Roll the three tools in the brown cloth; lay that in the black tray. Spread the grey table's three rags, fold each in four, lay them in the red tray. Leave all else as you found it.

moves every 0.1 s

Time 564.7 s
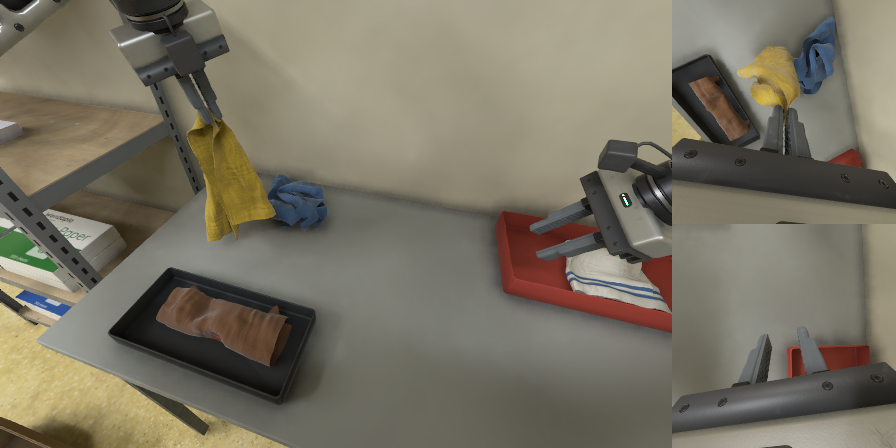C543 R575579323458585531511471595034e629529241 L454543355508596526581478555005e404524295 E503543

L519472496508515502500
L520476495507514502500
L520479495506513503500
L520484494505512503500e507489502
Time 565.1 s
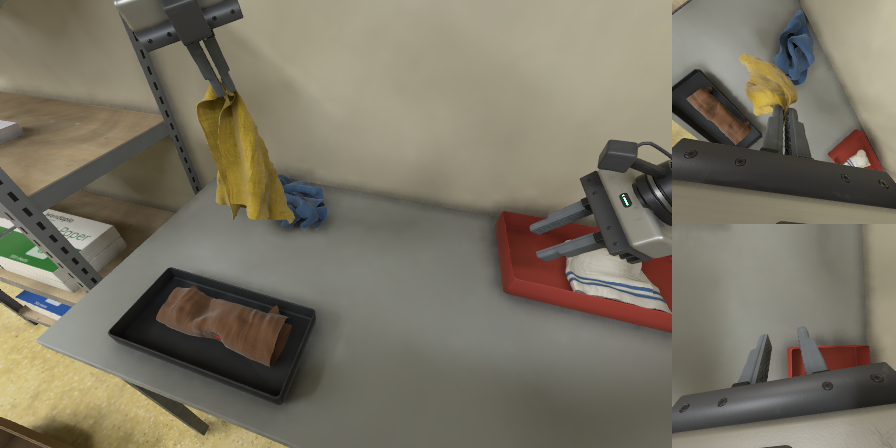C543 R575579323458585531511471595034e629529241 L462533353510594534591477535005e407520297 E503543

L520489494504512503500
L521494494504512504500
L523496494503511504500
L525498492503511504500
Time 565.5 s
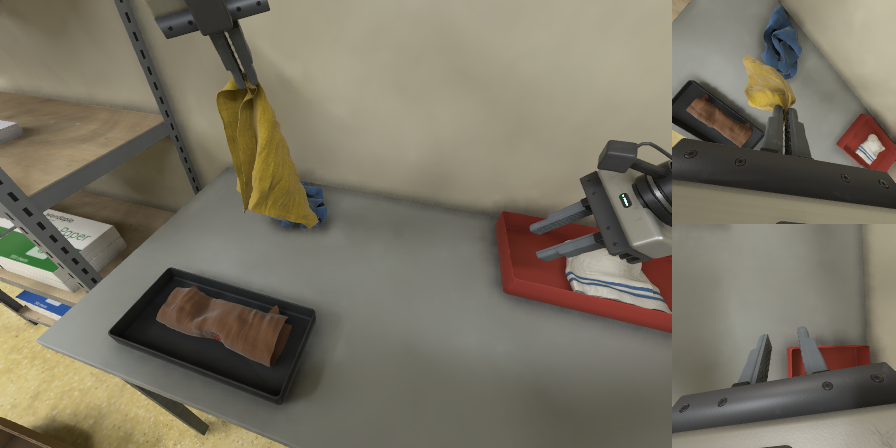C543 R575579323458585531511471595034e629529241 L472531351511592537597481518005e411517298 E503543

L527498491503511504500
L529498491502511504500
L531498491502511504500
L532499490502510503500
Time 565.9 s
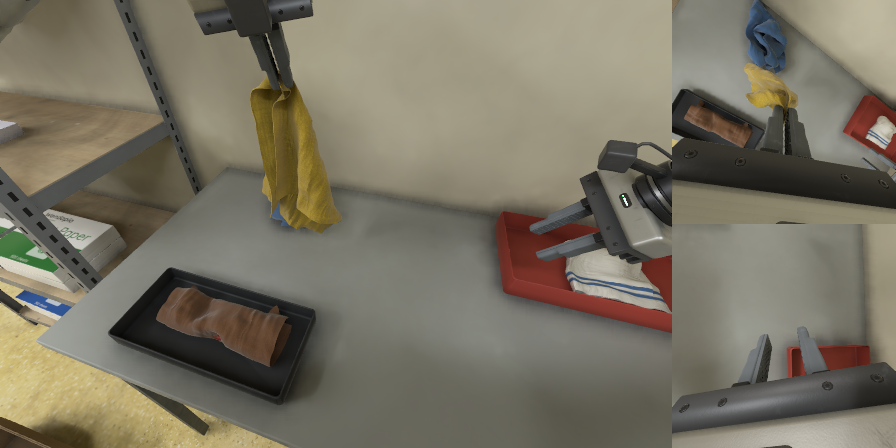C543 R575579323458585531511471595034e629529241 L484530347512592538599487501005e418515301 E503543

L532498489503510503500
L532498489502510504500
L532499490502509504500
L530499491502509503500
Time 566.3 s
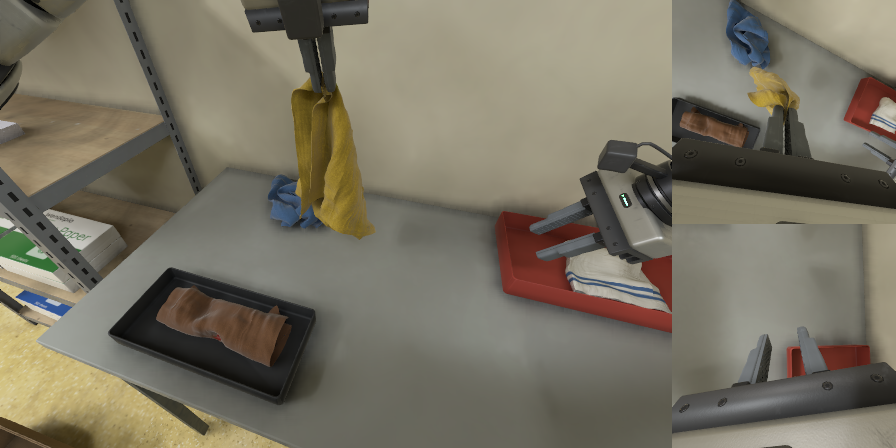C543 R575579323458585531511471595034e629529241 L498530342512591539599492487005e428512304 E503543

L528499491502508503500
L526499492502507503500e520491501
L524499493502507503500
L520499494501506502500
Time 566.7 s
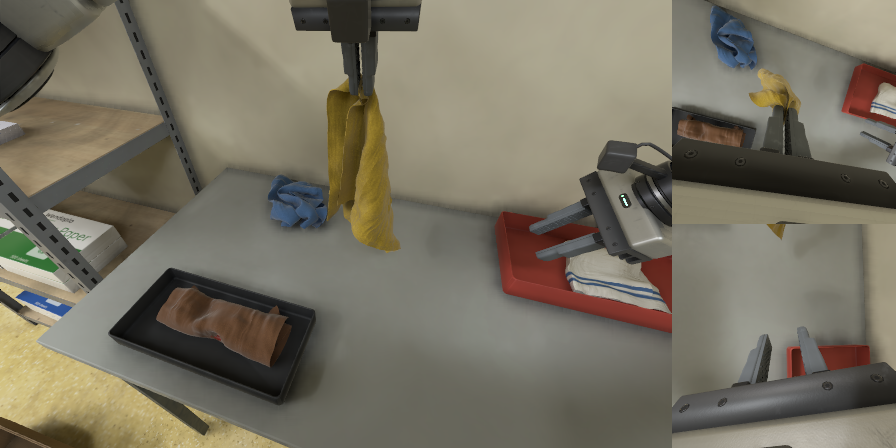C543 R575579323458585531511471595034e629529241 L509529339512591540597497476005e436510304 E503543

L515499495501505501500
L509500497
hold
L500500500500500500500
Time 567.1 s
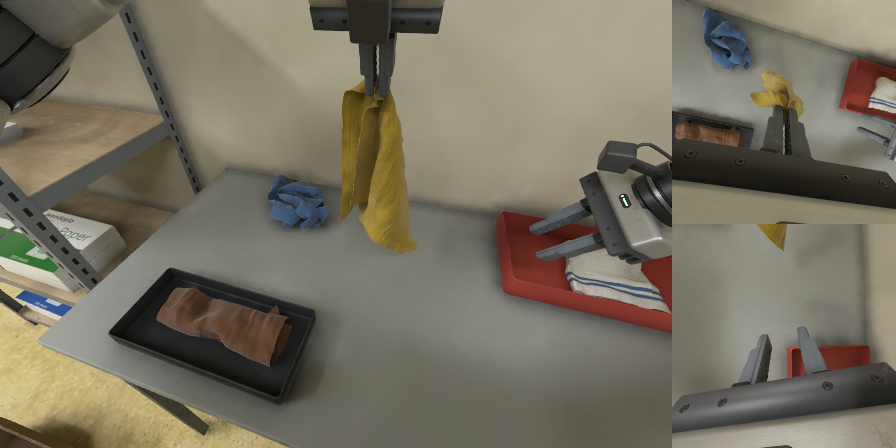C543 R575579323458585531511471595034e629529241 L512529338513590541596498473005e440509304 E503543

hold
hold
hold
hold
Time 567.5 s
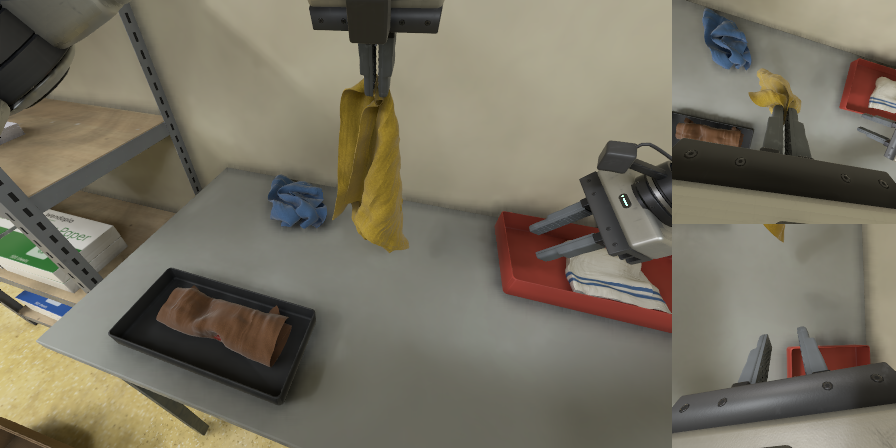C543 R575579323458585531511471595034e629529241 L512529338513590541596498473005e440509304 E503543

E492489
E477470
E465453
E465454
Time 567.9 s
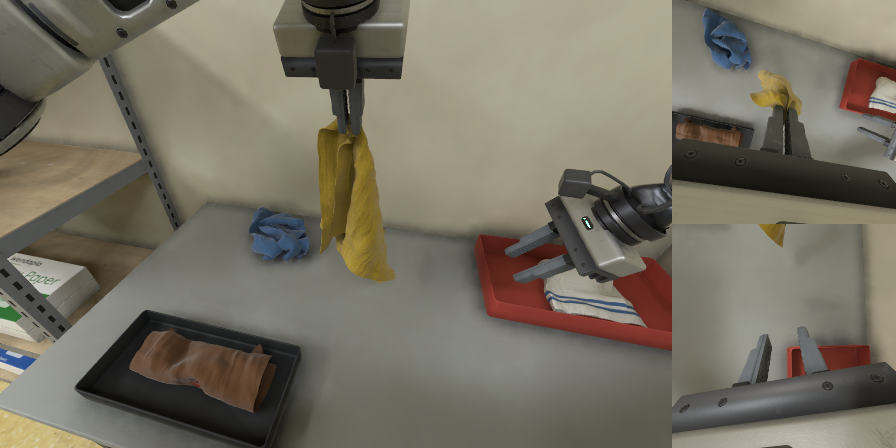C536 R566582329455585527502471596034e628532252 L502532337509590542598498482005e433512297 E498536

hold
hold
hold
hold
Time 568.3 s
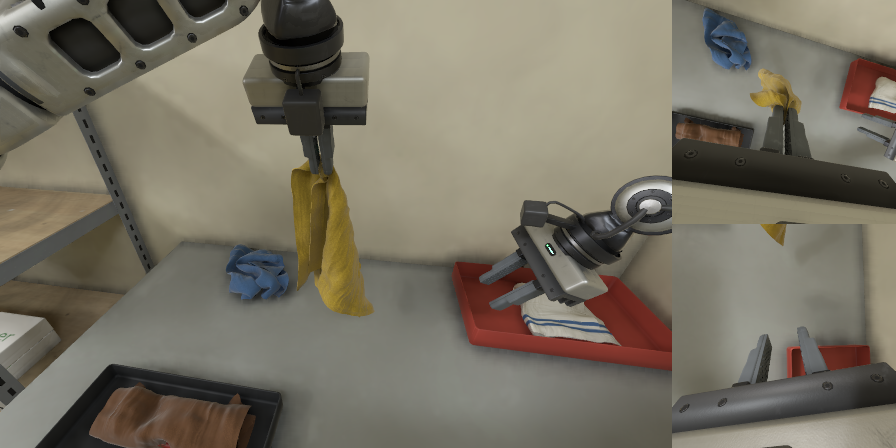C532 R560583332453585524496471596034e626534259 L495534337507590542599498488005e429514293 E494532

hold
hold
hold
hold
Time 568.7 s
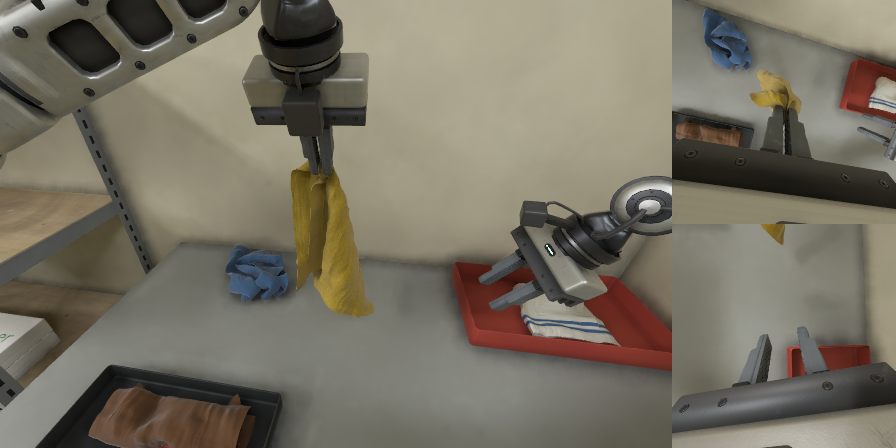C532 R560583332453585524496471596034e626534259 L495534337507590542599498488005e429514293 E494532

hold
R496501499500502503500
R493502498500505507500
R490502497499507509500
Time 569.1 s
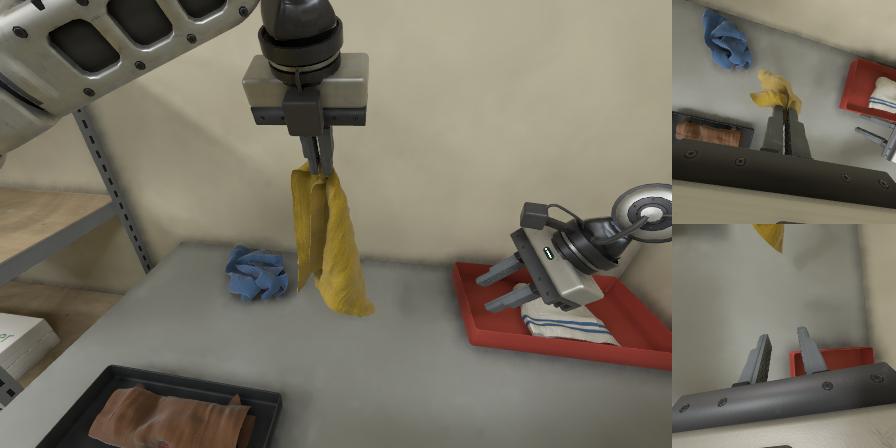C532 R558584331449582526503471596034e626534258 L495534337507590542599498488005e429514293 E494532

R489502496499507511500
R487503496499507512500
R486504496499508513500
R486503496499509514500
